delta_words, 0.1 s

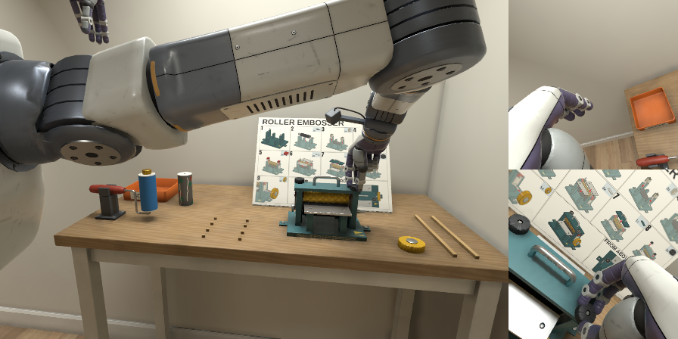R 253 207 701, 0 100 0, 6 0 100, 13, tips 14 30 124, 28 57 125, 6 58 124, -10 40 61, -21 40 55. L -376 -141 759, 0 100 0, 16 0 -99, 96, tips 15 12 123, 21 -106 124, 4 -106 125, -13 -107 122, -28 -104 102. Base. Camera 335, 0 24 97, 100 -1 0

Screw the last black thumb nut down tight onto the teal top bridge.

R down 1 cw 17 close 13t505535483i492481491m499484492r500500498l500501498 L right 1 B500500500
